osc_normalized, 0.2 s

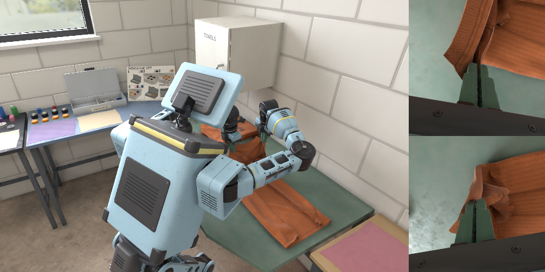R 571 -150 199, 13 8 -99, -37 -92 -13, 2. L 394 -70 201, 14 -5 -99, -38 -92 -1, 2. Base. Camera -535 -648 950, 66 54 -52, 63 -78 -1

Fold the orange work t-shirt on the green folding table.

[-0.044, -0.104, 0.113, 0.039, 0.002, 0.000, 0.97, -0.038, -0.101, 0.112, 0.004, 0.009, -0.001, 0.99, 0.000, 0.000, 0.000]
